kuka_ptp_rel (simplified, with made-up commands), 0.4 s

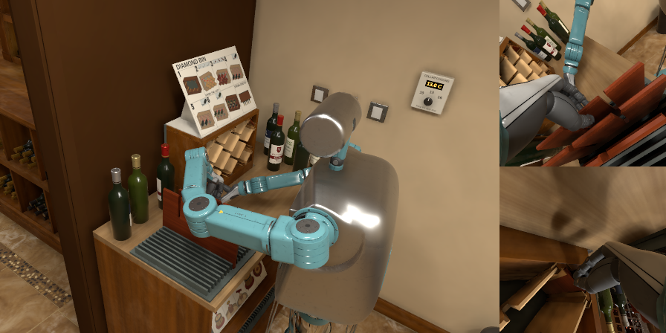R joints 17 47 -38 95 -5 -15 -83, 569 -310 80, 99 -13 11, 17 62 -77, 0, tips 14 39 124, 22 49 125, 5 48 124. L joints 83 -1 -79 65 92 -73 -38, 462 -98 187, 1 16 -99, 18 97 16, 18, tips 15 -30 124, 21 -63 126, 4 -63 125. Torso joints 359. Base. Camera -20 944 1053, 27 -81 -52, -92 -37 10

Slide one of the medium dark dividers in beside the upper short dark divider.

R: GRIP(0.4)
L: PTP_REL {A1 -3.86, A2 -0.38, A3 -1.27, A4 -1.92, A5 -2.15, A6 2.75, A7 -2.39}
L: GRIP(17.3)
